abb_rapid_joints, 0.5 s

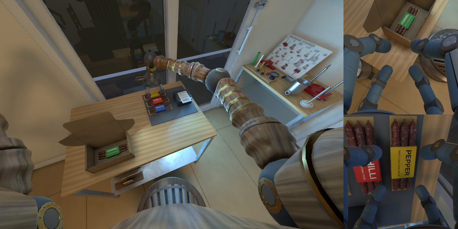R joints 10 78 -88 62 74 -78 84, 850 46 89, 15 7 -99, 85 -52 9, 88, tips 0 -54 179, 54 0 179, 0 54 179, -54 0 179. L joints 27 111 100 132 -115 -111 -66, 247 526 310, 50 -50 -71, -15 -85 50, 50, tips 0 35 179, 35 0 179, 0 -35 179, -34 0 178. Torso joints 321. Base. Camera 110 -7 756, 58 -8 -81, -13 -99 0
T_ROB_R: MoveAbsJ [10.0,77.9,-87.7,62.1,73.5,-77.7,83.7], vmax, fine, tool0;
T_ROB_R: g_MoveTo 87.9;
T_ROB_R: Set_thumb [0.0,-53.8,179.2];
T_ROB_R: Set_index [53.8,0.3,178.6];
T_ROB_R: Set_middle [-0.1,53.7,179.2];
T_ROB_R: Set_ring [-53.5,-0.1,179.0];
T_ROB_L: MoveAbsJ [26.8,111.3,99.7,132.3,-115.4,-111.4,-65.7], vmax, fine, tool0;
T_ROB_L: g_MoveTo 50.0;
T_ROB_L: Set_thumb [0.0,34.9,178.7];
T_ROB_L: Set_index [34.7,0.0,178.6];
T_ROB_L: Set_middle [0.0,-34.7,178.7];
T_ROB_L: Set_ring [-34.3,0.0,178.3];
Set_torso [320.9];
Set_base [0.0,0.0,0.0];

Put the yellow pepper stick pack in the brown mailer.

T_ROB_R: MoveAbsJ [1.4,78.7,-85.7,43.3,78.2,-82.5,74.2], vmax, fine, tool0;
T_ROB_R: g_MoveTo 87.3;
T_ROB_R: Set_index [53.9,0.2,178.6];
T_ROB_R: Set_middle [-0.1,53.6,179.2];
T_ROB_R: Set_ring [-53.4,0.0,179.1];
T_ROB_L: MoveAbsJ [26.8,111.3,99.6,132.4,-115.5,-111.4,-65.8], vmax, fine, tool0;
T_ROB_L: g_MoveTo 49.9;
T_ROB_L: Set_thumb [0.0,34.8,178.7];
T_ROB_L: Set_index [34.9,0.0,178.4];
T_ROB_L: Set_middle [0.0,-34.9,178.4];
T_ROB_L: Set_ring [-34.7,0.0,178.5];
Set_base [0.0,-0.1,0.0];
